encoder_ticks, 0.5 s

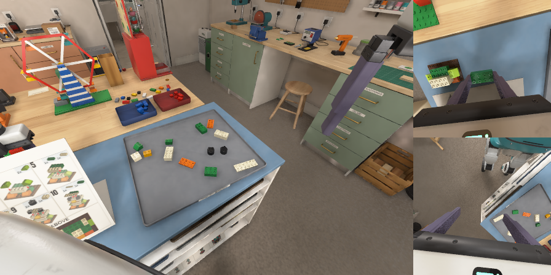R joints 109 36 -73 98 -69 115 -111, 410 -162 1188, 0 0 -100, 0 100 0, 128. L joints 78 106 -94 85 -85 75 26, 246 672 899, 0 0 -100, 75 -67 0, 62. Torso joints 396. Base. Head 20 45. Camera 146 28 1368, 66 24 -71, 34 -94 0
3289,2454,1222,3157,1262,3358,785,128,2936,3255,980,3012,1080,2903,2346,62,396,0,0,2048,2275,2561

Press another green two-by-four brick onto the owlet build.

3290,2453,1222,3156,1263,3359,785,128,2956,3272,940,2771,1145,2913,2111,52,396,0,0,2048,2273,2560
